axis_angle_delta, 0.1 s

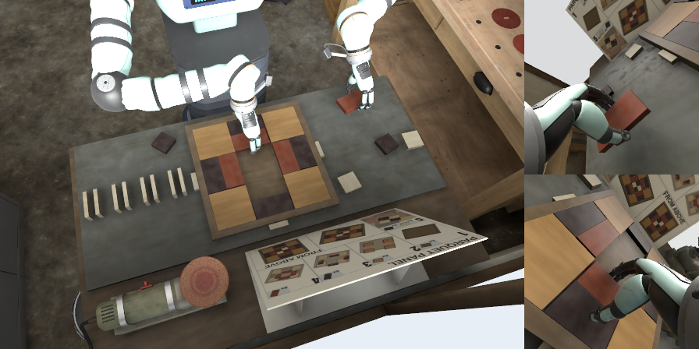R 445 -6 44, -25 -3 -97, 97 0 -25, 65, tips 13 1 105, 20 78 105, 5 79 106. L 432 311 78, 3 2 -100, -97 -22 -4, 45, tips 13 -9 105, 19 -67 106, 5 -67 106. Base. Camera 913 -139 861, -39 15 -91, 29 96 3

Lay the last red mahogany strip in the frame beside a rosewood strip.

right position: 0.6 -0.1 0.1; rotation: 0.56 0.72 0.42 0.1; gripper: 6.5; thumb: 0.0 0.0 0.0; index: 0.0 -0.1 0.0; middle: 0.0 0.0 0.0
left position: 2.8 -5.5 -0.1; rotation: 0.36 -0.59 -0.72 3.5; gripper: 3.0; thumb: 0.0 -1.2 -0.1; index: 0.0 0.6 0.0; middle: 0.0 0.7 -0.1
base: 0.0 0.0 0.0
